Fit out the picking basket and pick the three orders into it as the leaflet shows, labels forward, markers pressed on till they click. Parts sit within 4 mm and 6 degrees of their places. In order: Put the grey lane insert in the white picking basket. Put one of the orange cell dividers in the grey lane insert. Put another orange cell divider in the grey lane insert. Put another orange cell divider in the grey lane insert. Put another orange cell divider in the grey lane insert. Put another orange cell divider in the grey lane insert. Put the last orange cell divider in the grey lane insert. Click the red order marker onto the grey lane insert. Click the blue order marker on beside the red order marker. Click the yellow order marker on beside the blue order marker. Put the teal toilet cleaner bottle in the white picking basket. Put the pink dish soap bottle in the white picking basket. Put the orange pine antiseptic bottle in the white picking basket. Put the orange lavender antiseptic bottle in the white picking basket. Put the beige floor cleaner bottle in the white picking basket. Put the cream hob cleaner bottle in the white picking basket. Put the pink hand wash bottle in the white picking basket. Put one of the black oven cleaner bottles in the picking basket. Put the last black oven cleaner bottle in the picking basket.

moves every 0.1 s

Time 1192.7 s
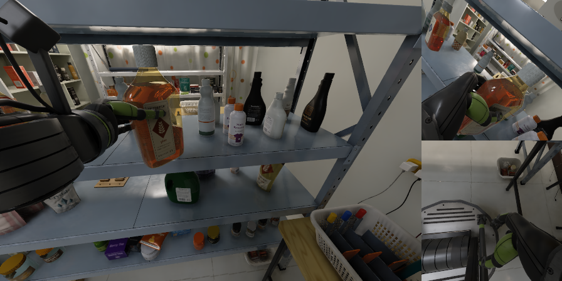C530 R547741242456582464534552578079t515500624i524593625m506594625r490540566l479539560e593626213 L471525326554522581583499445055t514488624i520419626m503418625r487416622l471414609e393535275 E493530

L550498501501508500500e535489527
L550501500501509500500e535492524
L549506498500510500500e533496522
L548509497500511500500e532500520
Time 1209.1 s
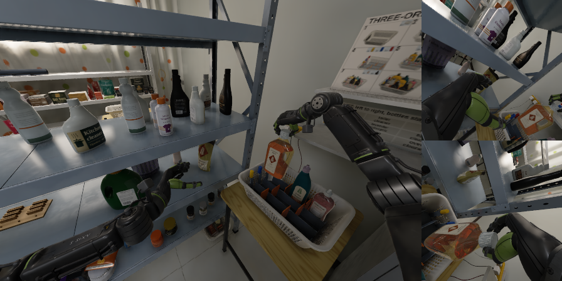C530 R591575396532587538424500565032t515523624i525570625m506569626r490543556l478542551e606564297 L486590343584520551551505414090t515506624i521401625m504401625r488400622l473401605e392597264 E493530

R527510512501508500500
R522510510501505500500
R517509508501504499500
R512507505
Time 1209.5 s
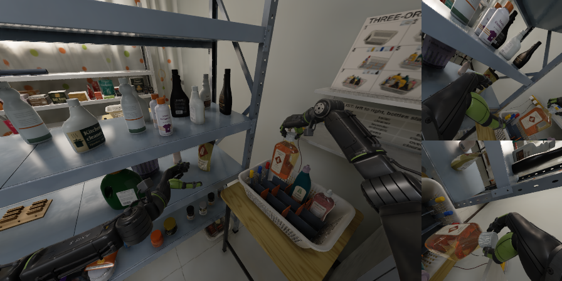C530 R601582401535587535429500571032t515523624i525570625m506570626r490543556l478542551e604565299 L486590343584520551551505414090t515506624i521401625m504401625r488400622l473401605e392597264 E493530

R507505503
R504501501501500500500
R501498499
R499496498
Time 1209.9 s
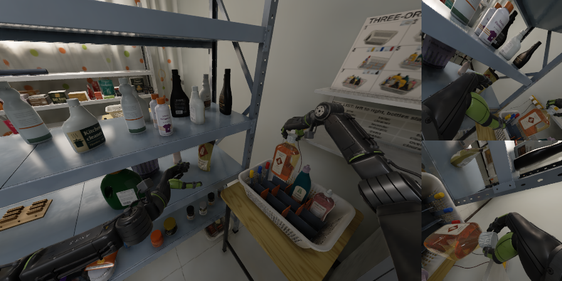C530 R604584403535586536430499571032t515523624i525570625m506570626r490543556l478542551e603565299 L486590343584520551551505414090t515506624i521401625m504401625r488400622l473401605e392597264 E493530

hold
hold
hold
hold
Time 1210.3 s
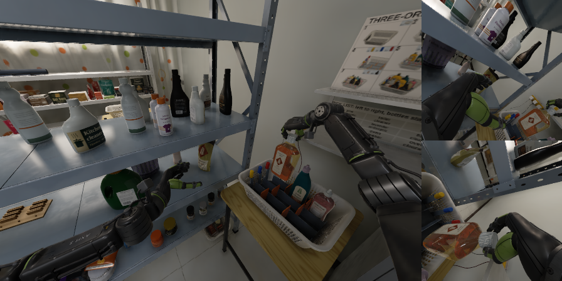C530 R604584403535586536430500571032t515523624i525570625m506570626r490543556l478542551e603565299 L486590343584520551551505414090t515506624i521401625m504401625r488400622l473401605e392597264 E493530

hold
L498499498
hold
L499499498
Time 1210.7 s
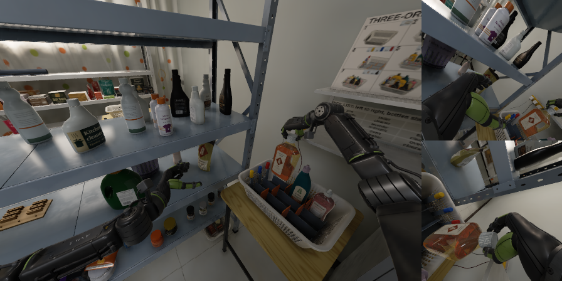C530 R604584403535586536430500571032t515523624i525570625m506570626r490543556l478542551e603565299 L485590343584520551551505414090t515506624i521401625m504401625r488400622l473401605e391597264 E493530

L499499498
hold
R498496497
R497497496
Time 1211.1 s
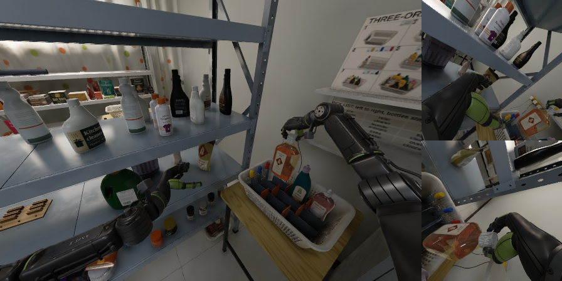C530 R604585403535586536430500571032t515523624i525570625m506570626r490543556l478542551e603565299 L486591343584520551551505414090t515506624i521401625m504401625r488400622l473401605e392597264 E493530

R497500496
R497503496
R496508496e502504498
R496511496e503504498
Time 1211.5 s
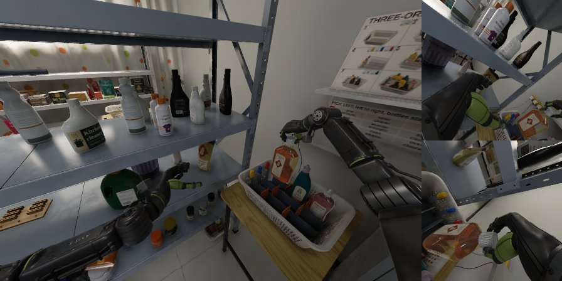C530 R603589402536586536429500571032t515523624i525570625m506570626r490543556l478542551e605567298 L486591343584520551551505414090t515506624i521401625m504401625r488400622l473401605e392597264 E493530

R497514496
R497517496t502528491m500485493
R497520497
R498520497
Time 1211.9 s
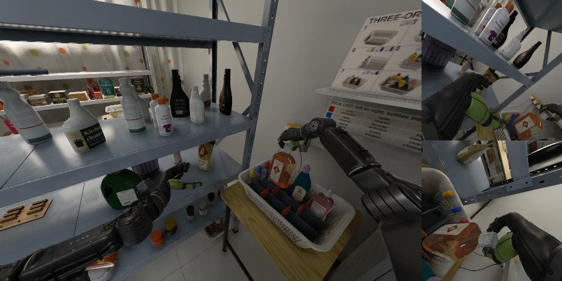C530 R602599402536586536430500571032t516523624i525570625m507570625r490543556l478542551e606572296 L486591343584520551551505414090t515506624i521401625m504401625r488400622l473401605e391597264 E493530

R499519497
R499516498
R499512498
R498509498500500501500
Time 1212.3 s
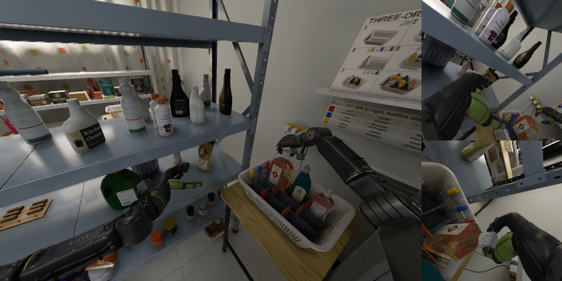C530 R603608402535587536430499571032t516523624i525570625m507569625r490543556l478542551e606576295 L486591343584520551551505414090t515506624i521401625m504401625r488400622l473401605e391597264 E493530

R498506498
R498502498
R499498497
R499496497
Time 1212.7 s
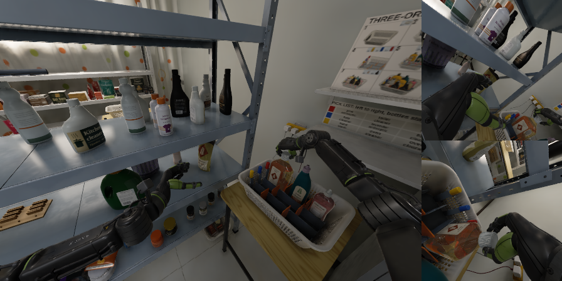C530 R603611402535587535430499571032t516523624i525570625m507569625r490543556l478542551e606577295 L486591343584520551551505414090t515506624i521401625m504401625r488400622l473401605e392597263 E493530

hold
hold
R498496498
R498497498
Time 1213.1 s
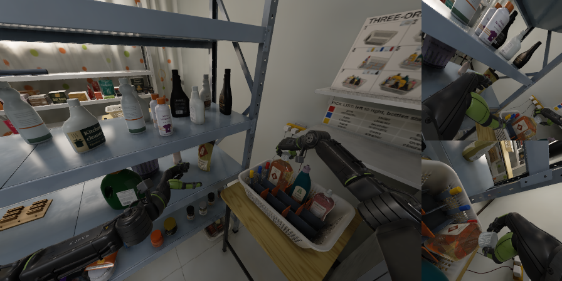C530 R603611402535587535430499571032t516523624i525570625m507569625r490543556l478542551e606577295 L486591343584520551551505414090t515506624i521401625m504401625r488400622l473401605e391597264 E493530

R497499498
R497499498
R498499497
R499498497
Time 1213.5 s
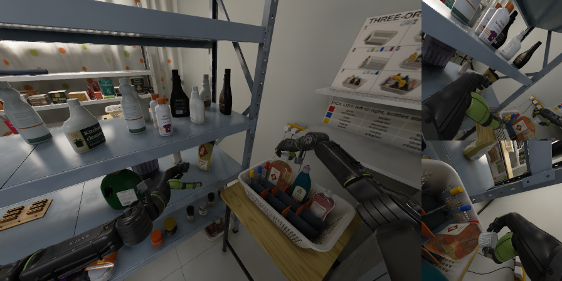C530 R602613402535587536430499571032t516523624i525570625m507569625r490543556l478542551e606578295 L486591343584520551551505414090t515506624i521401625m504401625r488400622l473401605e392597264 E493530

hold
hold
hold
hold
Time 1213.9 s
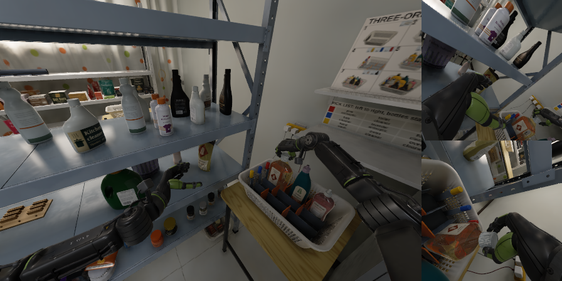C530 R603613402535587536430499571032t516523624i525570625m507570625r490543556l478542551e606578295 L486591343584520551551505414090t515506624i521401625m504401625r488400622l473401605e392597264 E493530

hold
R498496498
hold
hold
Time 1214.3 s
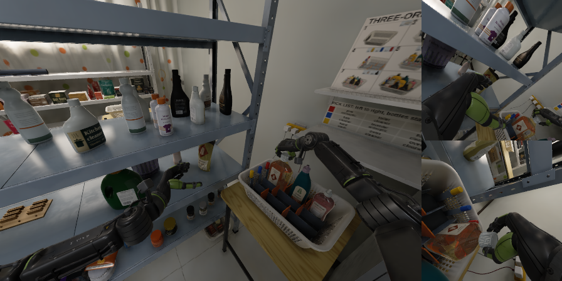C530 R602613402535587535430499571032t516523624i525570625m507570625r490543556l478542551e606578295 L486591343584520551551505414090t515506624i521401625m504401625r488400622l473401605e392597264 E493530

hold
Rt501514497i498492498m499492497
Rt500501500i500499500m500499500
Rt500498500i500502500m500502500
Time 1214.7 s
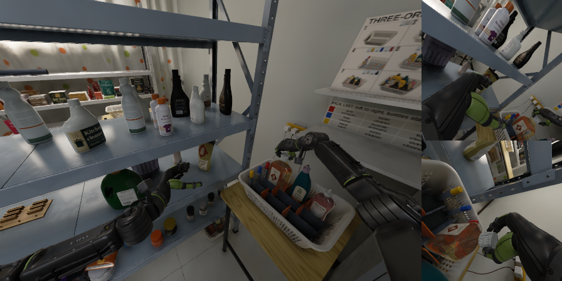C530 R602613402535587536430499571035t516521624i525571626m507571626r490543556l478542551e606578295 L486591343584520551551505414090t515506624i521401625m504401625r488400622l473401605e392597264 E493530

Rt500496500i500504500m500504500
Rt500490499i500510499m500510499r500499502l500499501
Rt500489500i499512500m500513499r500496504l501498505
Rt500493500i499508500m500508500r500499505l500499503
